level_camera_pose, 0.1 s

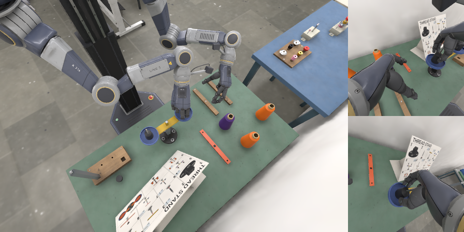R 36 687 330, 0 100 0, -2 0 -100, 40, tips 15 19 124, 24 74 126, 7 74 126, -10 40 66, -21 39 60. L 159 697 429, -57 79 -23, -38 0 93, 96, tips 15 11 124, 24 -103 125, 6 -104 125, -10 -40 66, -22 -39 60. Base. Camera 900, -1 92 40, 100 1 0
R509672333500600500498500400040t500500500i500500500m500500500r500500500l500500500 L540674357443579477462500593096t500500500i500500500m500500500r500500500l500500500 B500500500

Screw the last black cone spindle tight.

R509672333500600500543500410039 Lt500499500i500498500
